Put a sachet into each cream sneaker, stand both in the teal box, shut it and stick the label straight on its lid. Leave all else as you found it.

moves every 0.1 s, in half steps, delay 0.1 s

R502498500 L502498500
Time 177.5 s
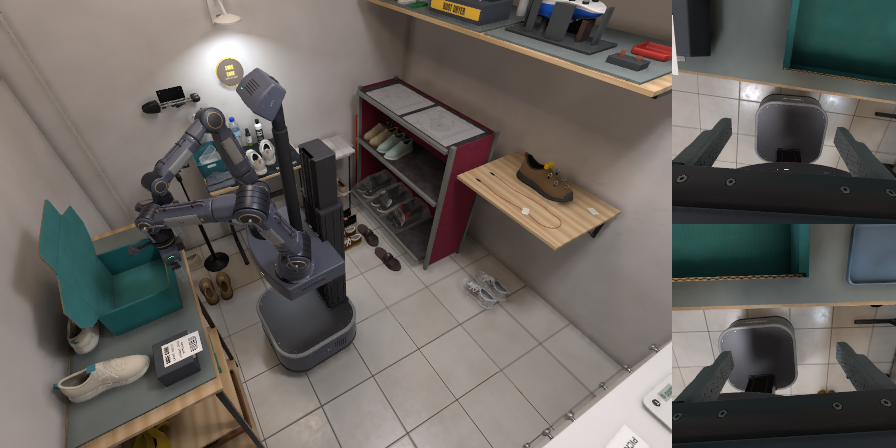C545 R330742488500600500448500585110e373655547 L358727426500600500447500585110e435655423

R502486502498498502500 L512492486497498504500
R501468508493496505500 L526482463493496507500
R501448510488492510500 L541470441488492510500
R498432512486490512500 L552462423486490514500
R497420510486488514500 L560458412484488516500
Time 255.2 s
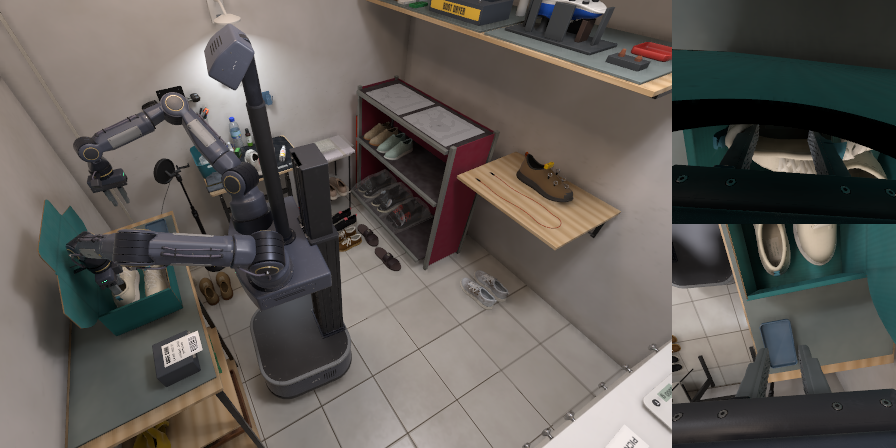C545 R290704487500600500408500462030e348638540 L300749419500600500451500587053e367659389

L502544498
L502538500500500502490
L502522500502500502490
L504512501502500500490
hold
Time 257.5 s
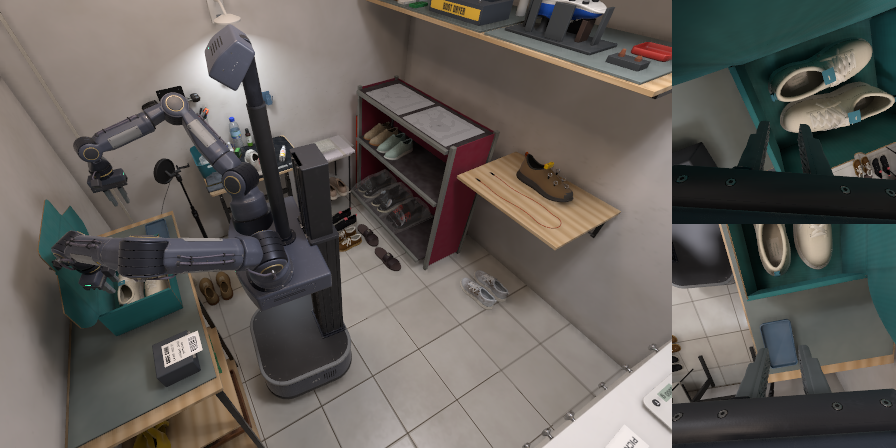C545 R290704487500600500408500462030e348638540 L313722404490598519505481598031e392644364

L559456430513558522500
L561458426513560524500
L561462426510560526500
L564464424510558530500
L564464424509556532500
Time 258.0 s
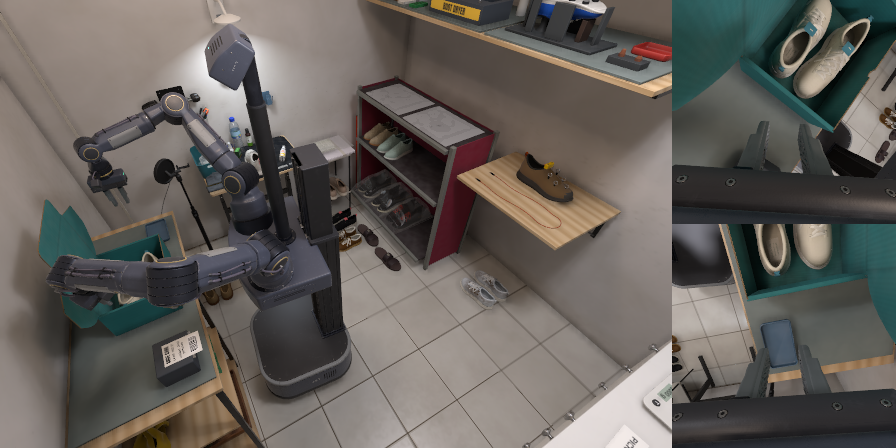C545 R290704487500600500408500462030e348638540 L326713388484593535553478582031e411645351

L564466423509556532500e583530458
L562468422507554533500e575538460
L557474430506548531500
L546480446504536525500
L527488470502522514500
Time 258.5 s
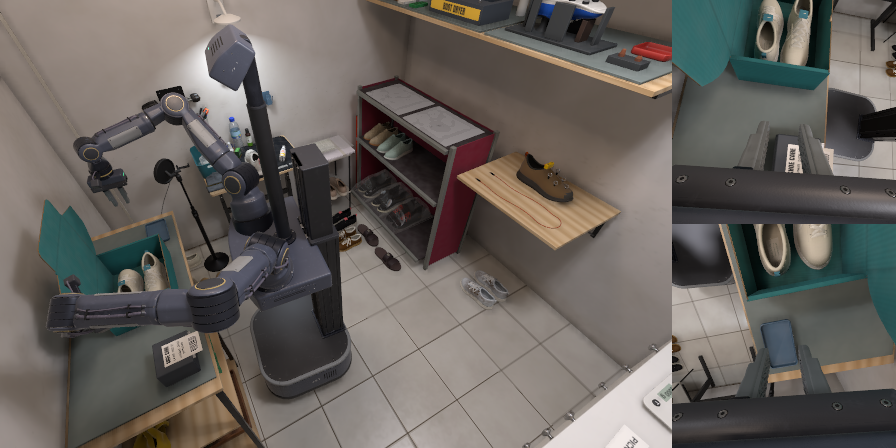C545 R290704487500600500408500462030e348638540 L343704366478583551590497544031e435652340

hold
L502498502500502500500
hold
B500499501
B499493511
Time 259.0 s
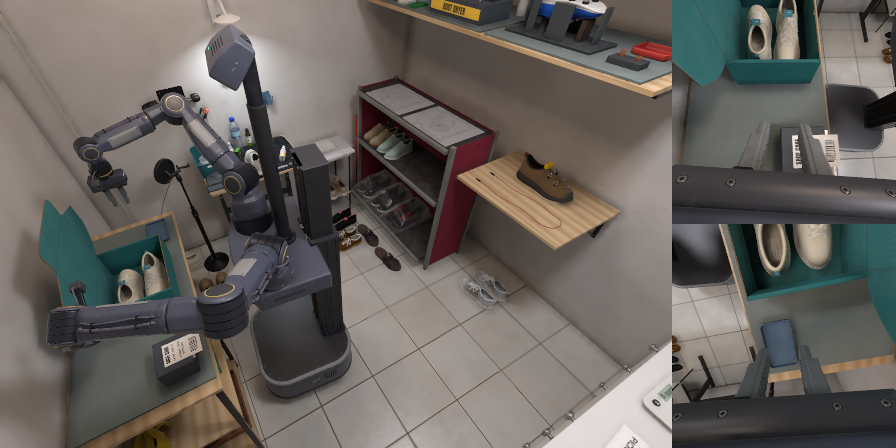C545 R290704487500600500408500462030e348638540 L345703364478582553593500538031e436653339

B498482528
B497471546
B496464556
B496464557
B497470547
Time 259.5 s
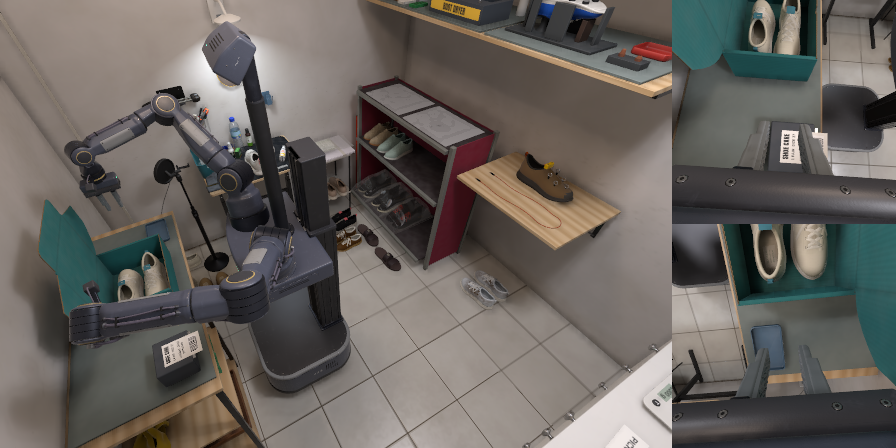C545 R285704479500600500414500450030e334638539 L356703365471582550587500550031e451653355

B498481531
hold
hold
R505496497500500500500
R502498500
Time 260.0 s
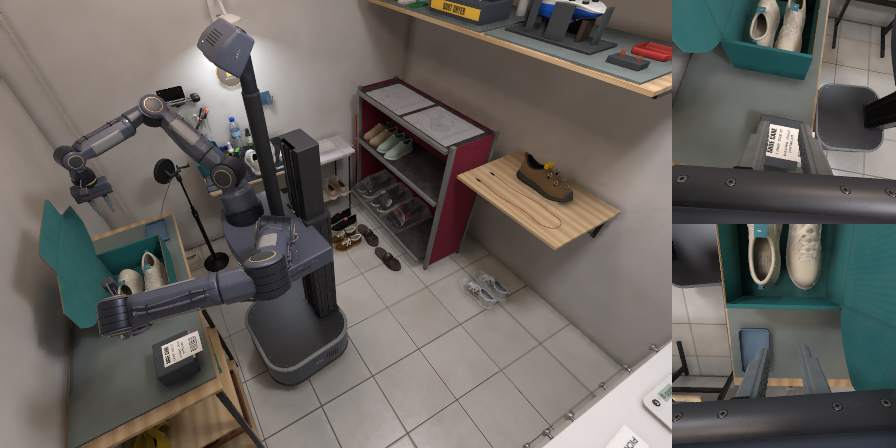C545 R283704474500600500417500444030e328639538 L362703365468582547583500556031e456653360

hold
hold
hold
hold
R482498515500502500503 L475498504505498505503
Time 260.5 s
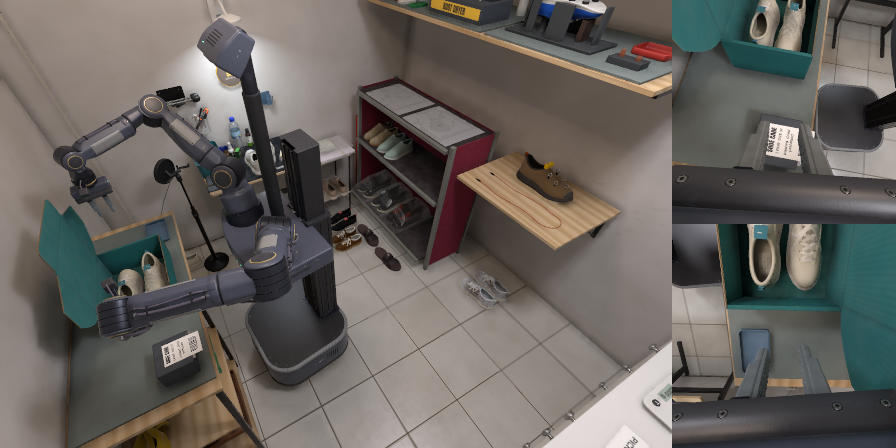C545 R282704474500600500417500444030e328639538 L362703365468582547583500556031e456653360

R459498532500504500500 L444500508511498508500
R436498549500508500500 L415502512516496513500
R425498558500508500500 L401500514520494515500
R418498565500510500500 L393498515522494515500
R416496562500510500500 L391498512520494515500
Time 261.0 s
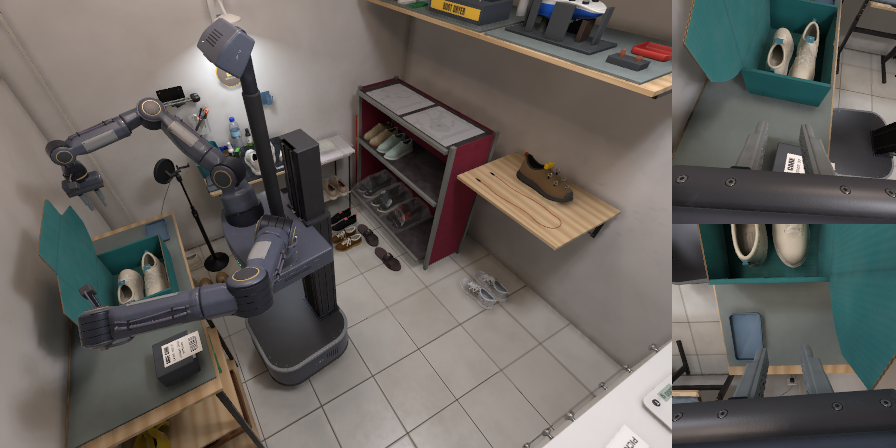C545 R266704486500600500414500449033e324643539 L340703368458570558581500559034e441664355

R413496544500508502500 L392498508518494517500
R410496519500504502500 L394498503518494515500
R423500485 L399498485513496510500
R446502456 L409500474507500505500
R485500437e475530438 L427500499502510502500
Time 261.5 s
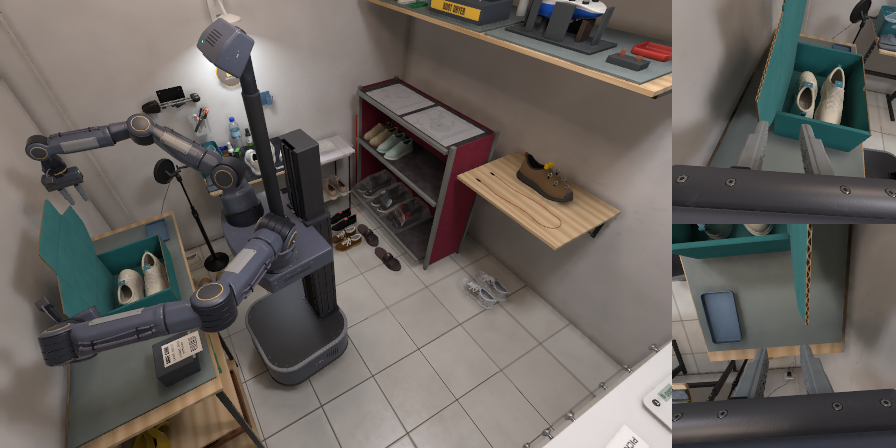C545 R247704489500600500412500452033e316652530 L316703367450558564579499562034e422673354

R518500434 L446502535500518502500
R533500440 L464502555498522502500
R532500450500502500500 L476502553500520502500
R519500468 L487502534500514500500
R508500489
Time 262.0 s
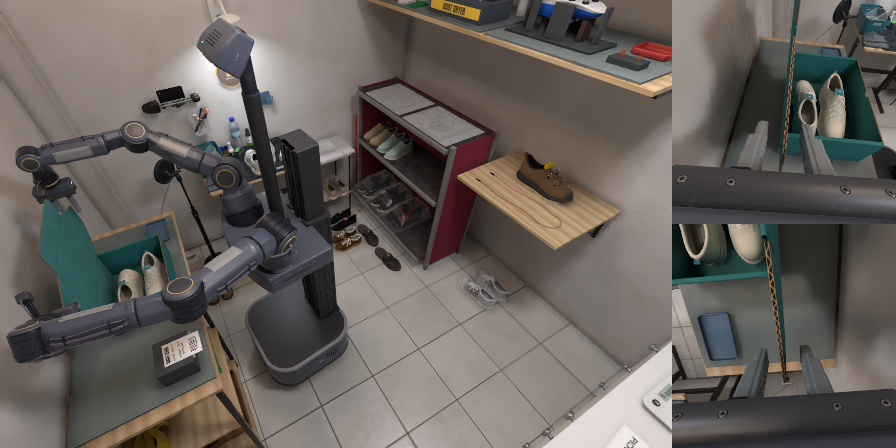C545 R250704474500600500412500453033e313654521 L303704375460557572587500548034e400678363

hold
R504498501500500500467 L504496501500500500467
hold
hold
hold
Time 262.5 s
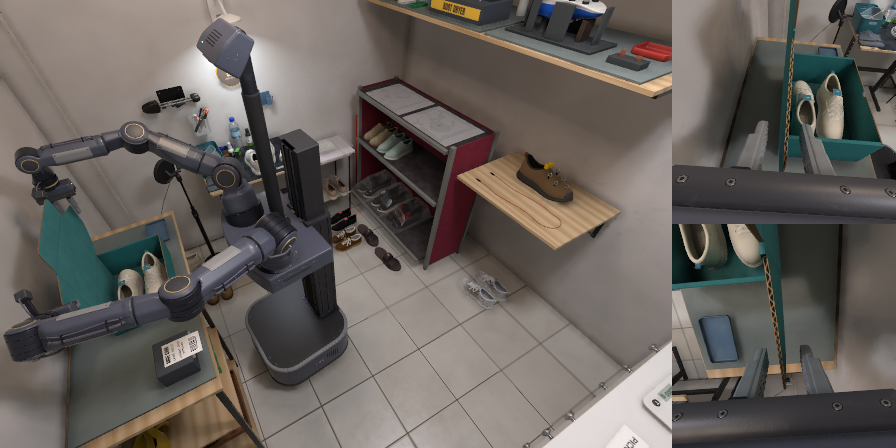C545 R250705474500600500412500453033e313654520 L303704376461557572588500547032e398678365

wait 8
L504500499
R502500502
hold
hold
R511500506500512502500 L512498502500486502500e543502472
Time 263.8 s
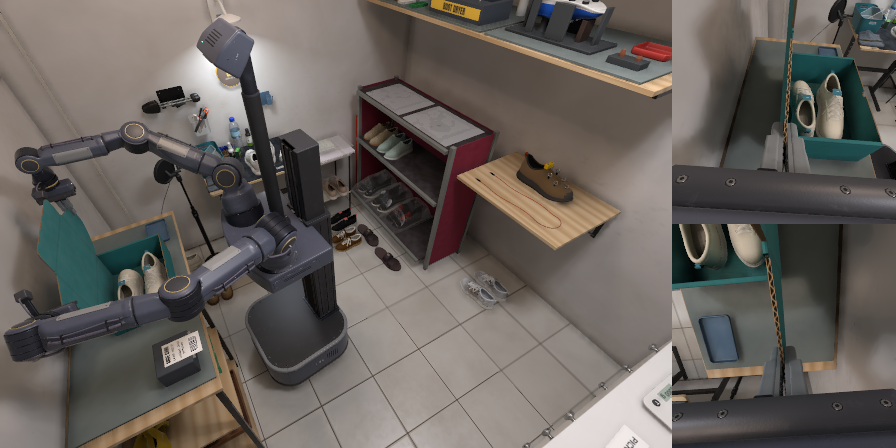C545 R250705474500600500412500453002e313654520 L303704376462557572588500547003e398678365

R521500511500528502500 L519498507500472502500e584490454
R532500513500540502500 L528500514500460502500
R539500512498546502500 L530500519500454502500
R543500512498552502500 L531500525500448502500
R551502510495558503500e529468539 L534500531497442504500
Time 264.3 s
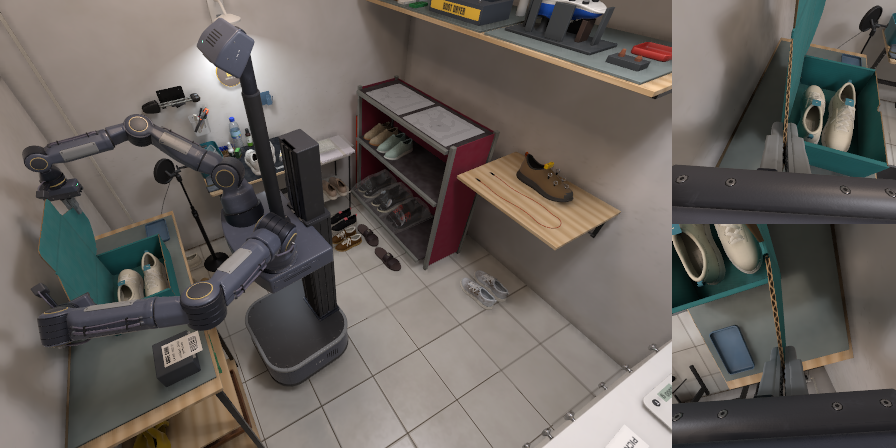C545 R257705476498600499402498480002e318648528 L308704379441557558571501571003e423671355

R556504506495562505500 L535502537497438506500
R554504502493558505500 L532504541497442508500
R547504499495554503500 L525506538499450506500
R535504495496546501500 L515506533500458502500
R529502492496540501500 L512506530502464500500
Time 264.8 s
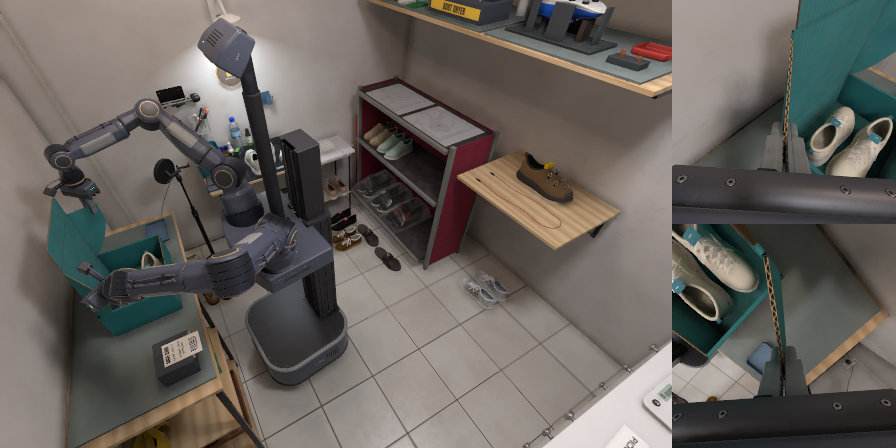C545 R268706477494600496403495525002e326640535 L315705388418553523530505595003e436647364

R525502492498536500500 L508504527502470500500
R524502491498534500500 L506504527502472500500
R524502491496532501500 L504504527502472500500e453444598
R526502490496534501500 L504504527502470502500e454458590
R528504488496538501500 L504506529501466504500e455470588
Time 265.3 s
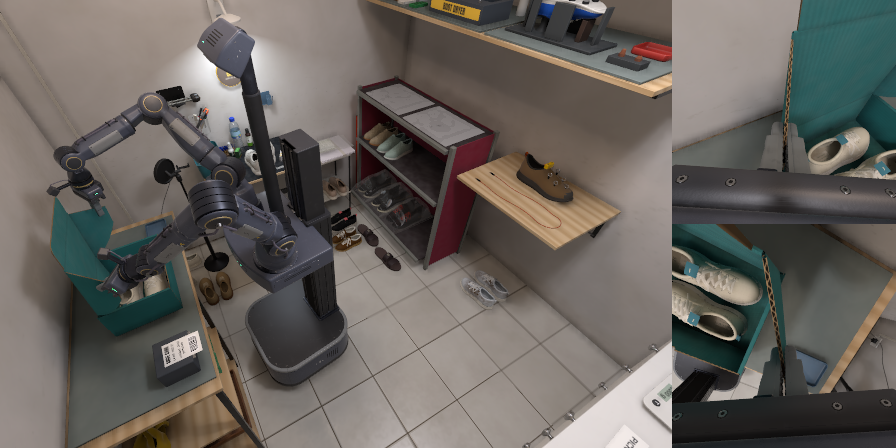C545 R276707474491600495417496556003e332634535 L317706394413549495497504600003e423622396

R529504484493542503500 L501506533503462505500e449476596
R529504482492544503500 L499506536503458507500
R530506478492548503500 L498508538503456508500
R531508480489546506500e518486499 L501510536502458512500
R531512484487542508500 L505514535500464514500
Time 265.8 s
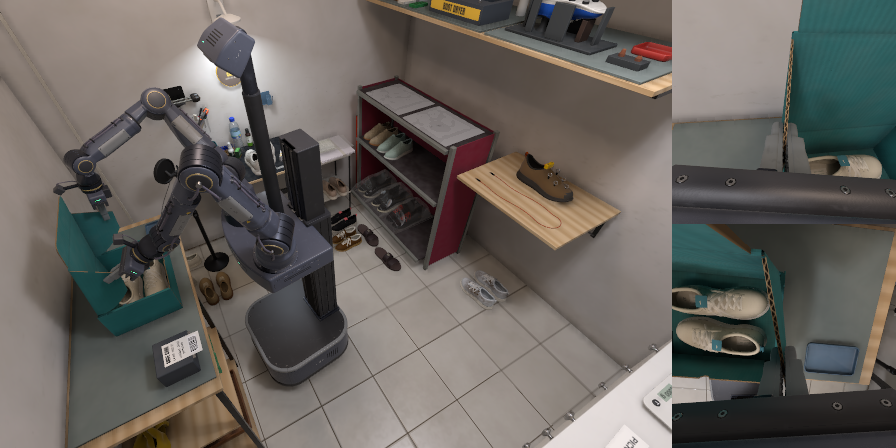C545 R283708469487599493444499583003e337629535 L317707402418544463459501591003e410618421

R531520494486530514500 L514520530495476519500
R532528505485518522500 L523528526490486525500
R534540517483508530500 L531540523485496532500
R533546521481504534500 L535548523483498534500
R531544521483504532500 L529546520483500530500
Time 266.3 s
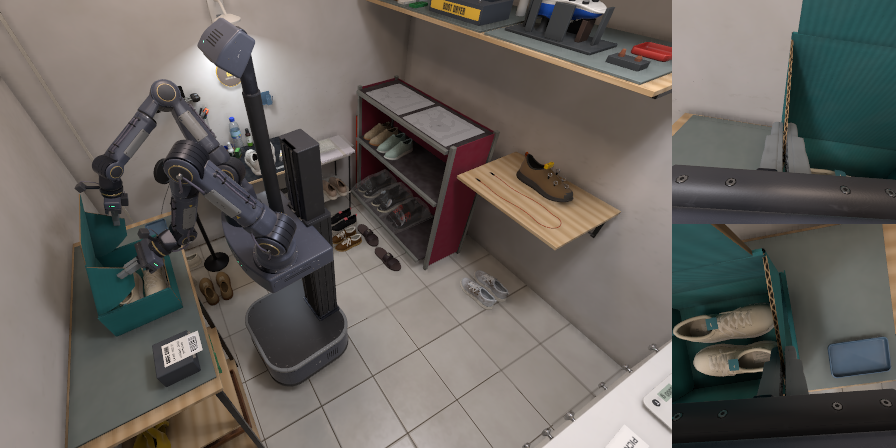C545 R291716470466592481459503591003e350622538 L323713409418521447445497584003e391629433

R526536514487502522525 L522538515489502523500
R517518507495502509500 L511524508494502511500
R508506503
hold
hold
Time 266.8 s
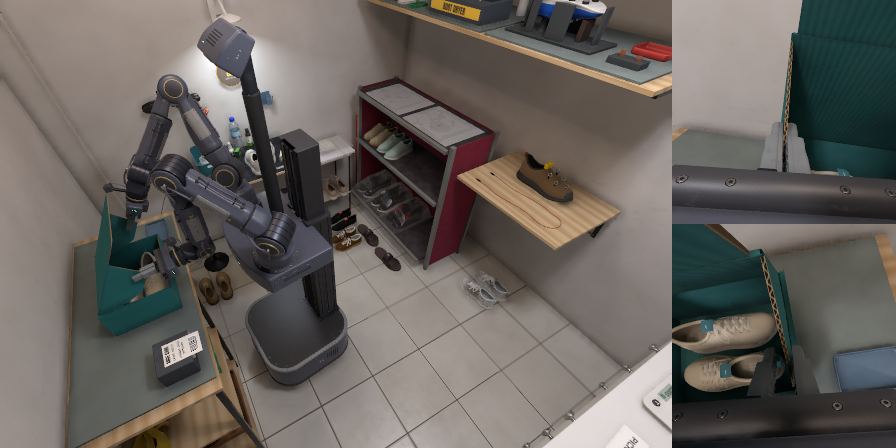C545 R295722472453585475459505591028e353621538 L326719411416504446446496584003e381639439

R504498499500500500500
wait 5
R502498498
hold
hold
R504494501
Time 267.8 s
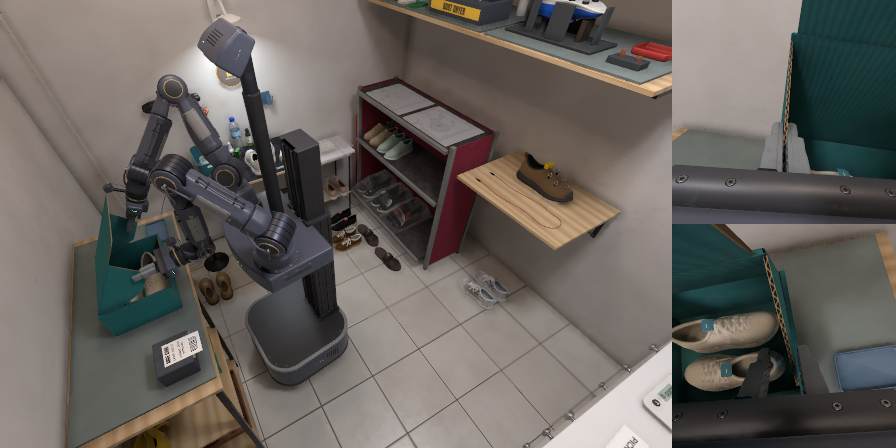C545 R295722472453585475459505591028e353621538 L326719411416504446446496584003e381639439

R515474506
R526450514502498500500
R525434520504488499500
R515428520508478497500
R506426517512470498500
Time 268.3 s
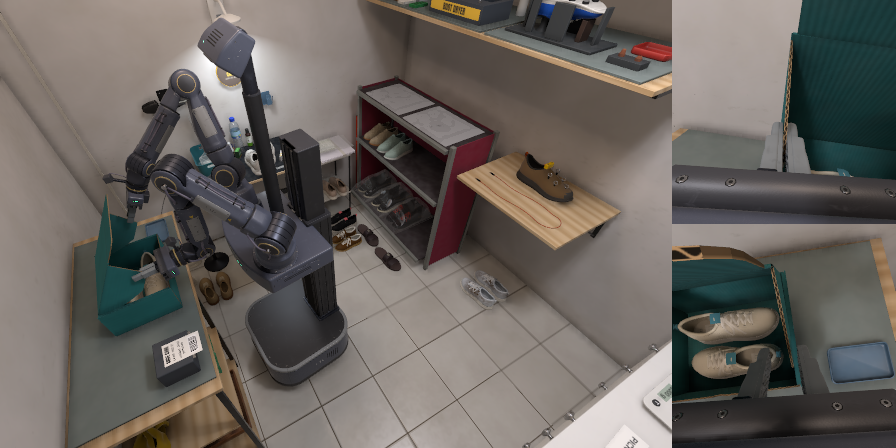C545 R299709476456586474452502588028e368616540 L326719411416504446446496584003e381639439

R500426514517460496500
R494424511517450494500
R494424501519442493500
R498428488521440493540
R502434472523438495540
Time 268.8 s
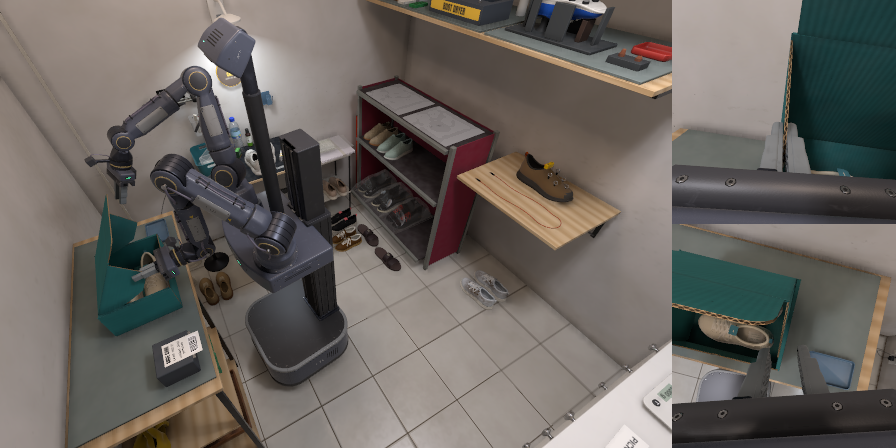C545 R298692478470591472423494563028e375615540 L326719411416504446446496584003e381639439

R508440463523438495540
R510440459525438496540
R510442457523440495540
R510442459523440495540
R508444459523440495540e414528467
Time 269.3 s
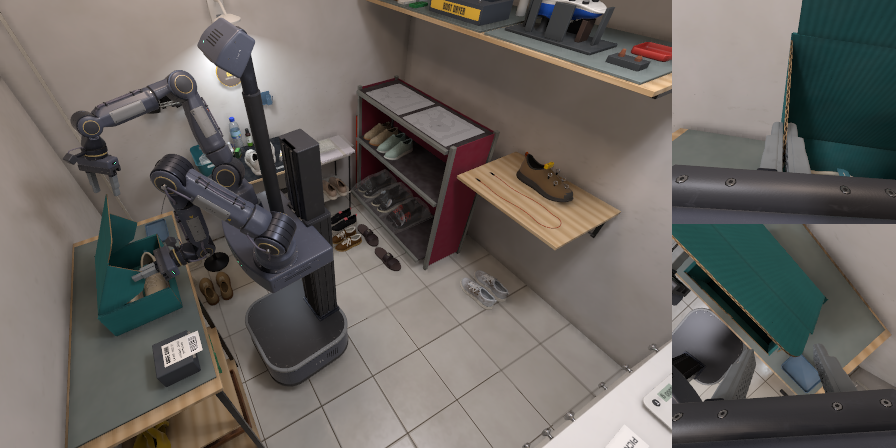C545 R299675467489598481401490506076e357619537 L326719411416504446446496584003e381639439

R498454443523440495534e399538445
R485472425521446495500
R473492407519454495500
R466512402515464496500
R470540413510474499500
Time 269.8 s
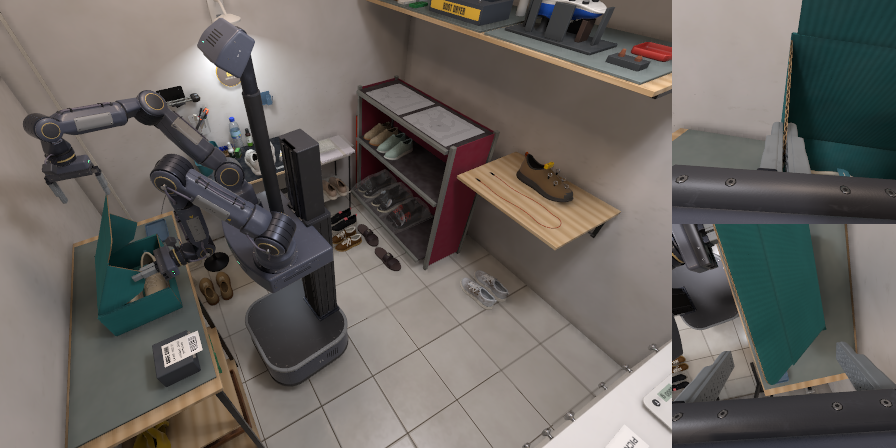C545 R295669450499600495407497462110e336628521 L326719411416504446446496584003e381639439

R482562431508480501500
R501572466504488503500
R519576497499496504500
R532568517495500507500
R536558519493500509500
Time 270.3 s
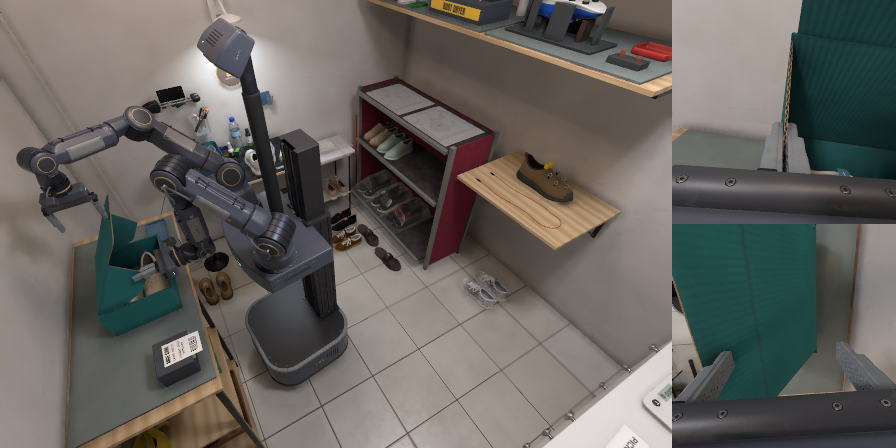C545 R295686440498600499413497451110e329634511 L326720411416504446446496584003e380640439

R528562516494500511500
R519570511494500511500e503496535
R500568500494500511500
R487558492495500509500 L498498500502500498526
R487540492497500508500
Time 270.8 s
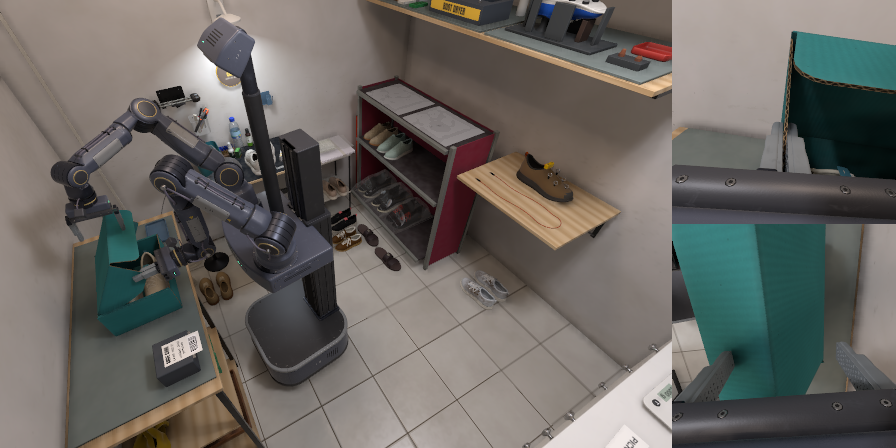C545 R298700441490599494413489451110e330633518 L326720411416504446446496584003e380640439

R494520497 L500498500502500498500
hold
hold
hold
hold
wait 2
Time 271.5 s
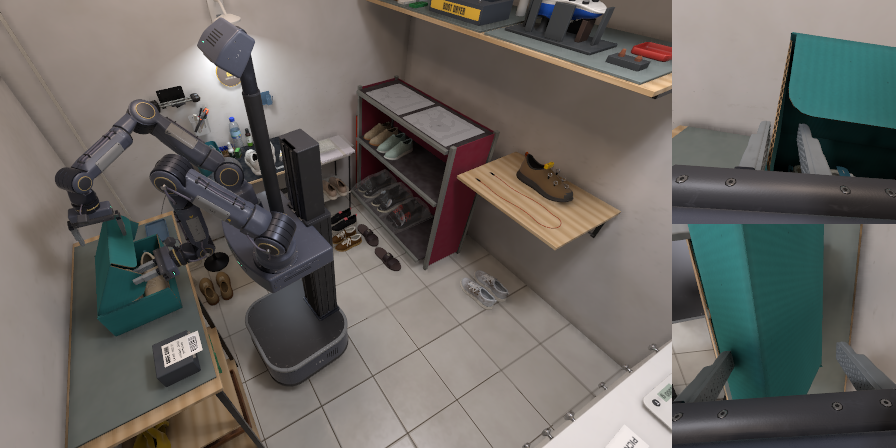C545 R297704440489599494414487451110e329634517 L326720411416505446446495584029e381639439

L506498503
L526496514
L549496527500500498500
L564498530501498492500
L564500516501496482500
L550504493502494472500
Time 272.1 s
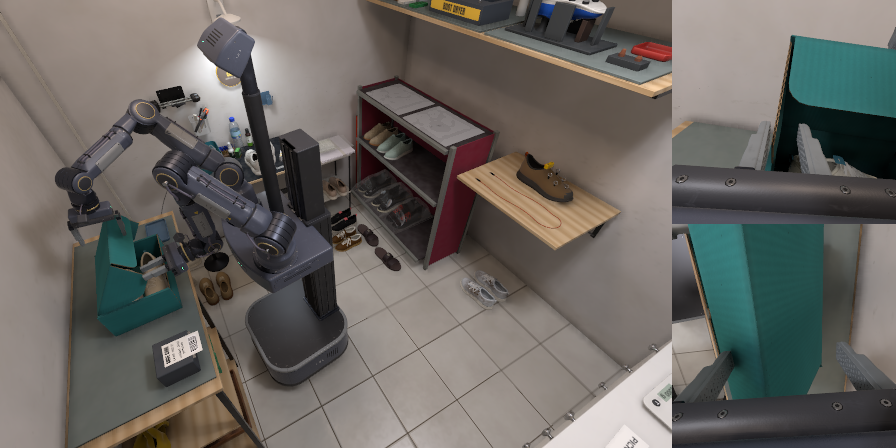C545 R297704440489599494414487451110e329634517 L336720416416509446445497584029e384636442

R500504500 L536506473503490464500
R511522506 L526508461504490460500
R524542514 L526508461504490460500
R532558519 L530510462504490460500
R532566519 L534512465500490460500
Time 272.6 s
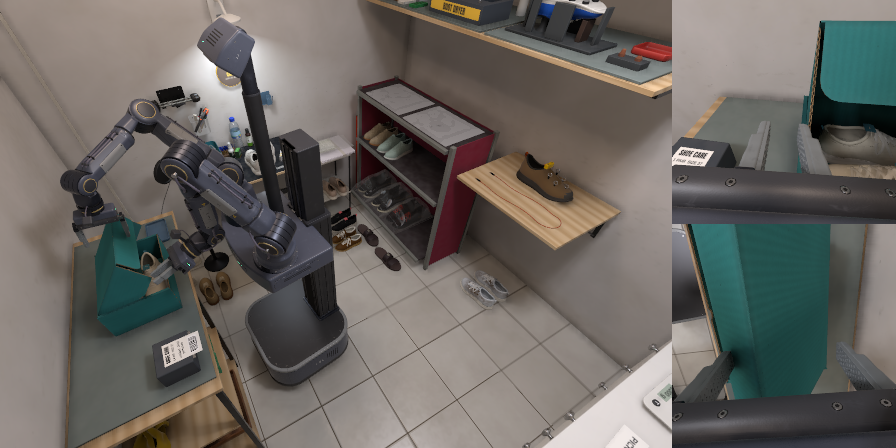C545 R299708442489599494414487451110e329634519 L344721409427534441441512580029e396625433

R528574516 L540520463494488459500
R520574513 L547528469490488460500
R513578508 L551534469486486458500
R509576505e475526490 L553532469484486459500
R519570511500500500500 L553532469484488459500
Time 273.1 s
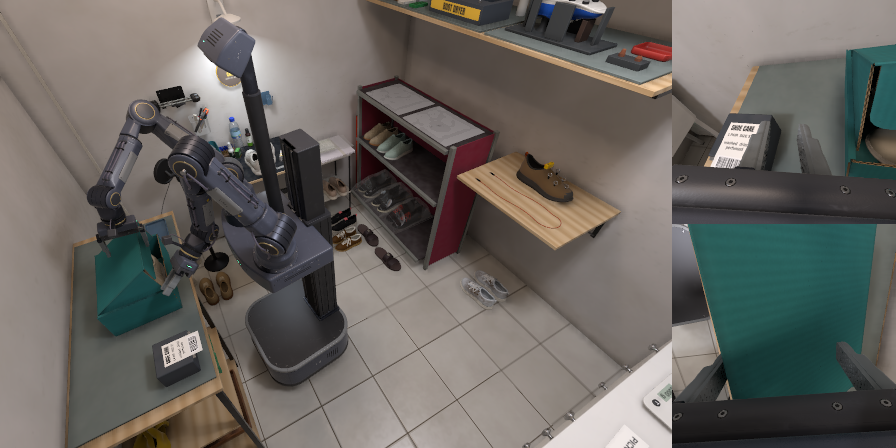C545 R306728446489599494414487451110e326637518 L355728400453554430442541570029e401622432

R532558519501500496500 L555532470484488459500
R545536525503500492500 L555530470486486459500
R560524533508500487500 L555530470486486459500
R565512536510500485500 L555530472486486459500
R563510536508500489500 L557530472484486459500
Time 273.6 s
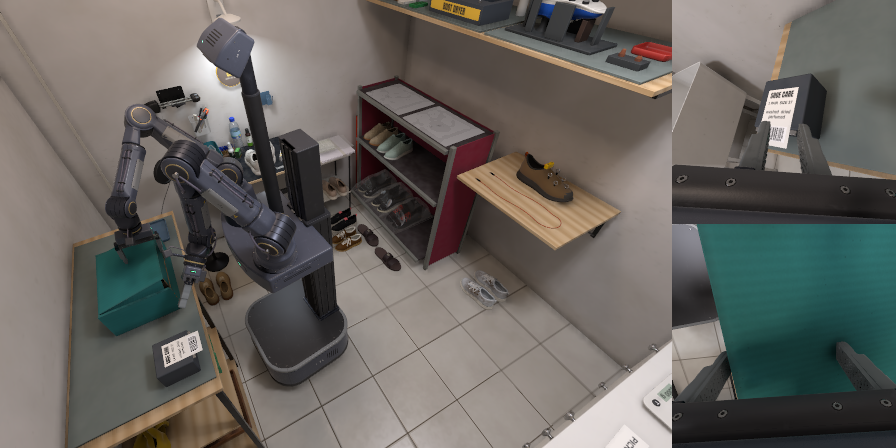C545 R314738450493600495413491451110e325638519 L368736393479556420454567559029e394626434

R556516531505500491500 L552530473482488459500
R545520525 L544530476482488461500
R530526517503500496500 L533536481479488467500
R515526508 L522540489474488470500
R508518503 L513544494472490472500
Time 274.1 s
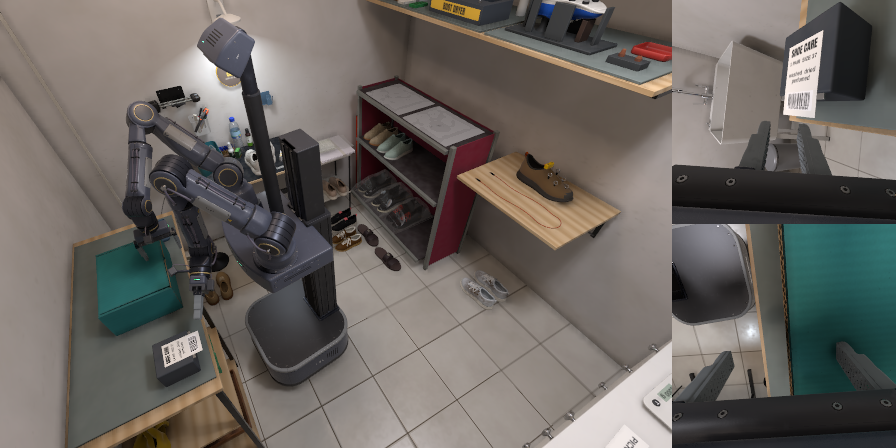C545 R327744458499600499413499451110e326637519 L380746386509542410478589539029e376646439

L508544497472490474500
L506538499475492478500
R504504501503500496500 L504528501480494483500
L504516501489496490500
hold
